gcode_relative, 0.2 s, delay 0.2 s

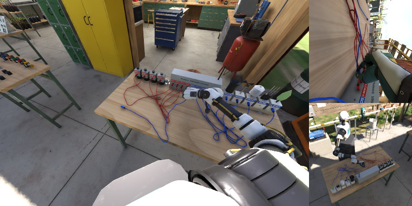R 507 -464 72, 68 -27 -69, 38 92 1, 1, tips 15 35 124, 16 58 126, 7 45 63, -10 43 56, -22 41 51. Base. Head -22 48. Camera 69 -36 635, 61 -25 -75, -37 -93 0

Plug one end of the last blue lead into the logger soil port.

G91 G1 X11.9 Y-21.9 Z-2.7 A0.1 B0.2 C-4.2 S0.0
